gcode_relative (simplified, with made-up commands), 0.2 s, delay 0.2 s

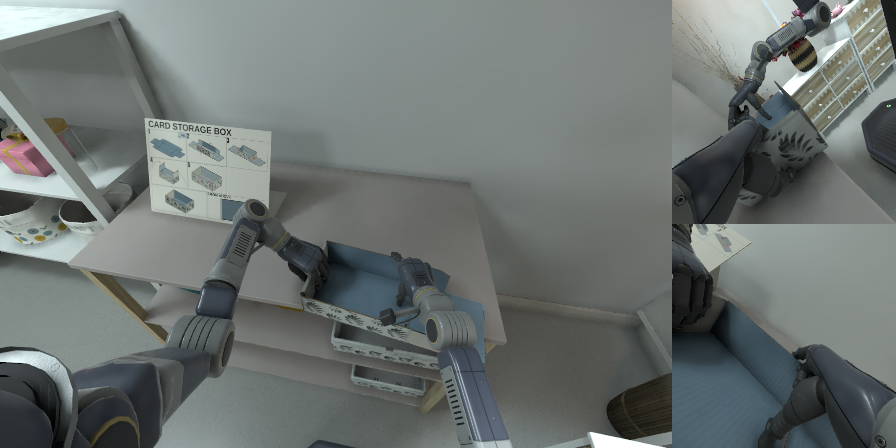R 540 -72 842, 44 20 -88, 85 21 48, 78, tips 15 -16 120, 16 109 122, 6 43 74, -10 40 66, -21 39 59. L 499 138 823, -5 -28 -96, 24 93 -28, 6, tips 17 -36 123, 21 -57 125, 4 -56 124, -13 -55 121, -28 -58 110. Base. Camera 106 13 1463, 69 12 -71, 17 -99 0

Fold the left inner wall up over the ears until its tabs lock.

T1 G91 G1 X-0.2 Y0.3 Z0.1 A0.0 B0.0 C0.0 S63.4
T2 G91 G1 X-0.9 Y-3.8 Z6.4 A7.8 B-1.6 C1.2 S21.4
T2 M100 (thumb) 0.0 6.7 0.0
T2 M100 (index) 0.0 -7.8 0.0
T2 M100 (middle) 0.0 -7.9 -0.9
T2 M100 (ring) 0.0 -8.8 0.1
T2 M100 (little) 1.1 -6.3 -0.1
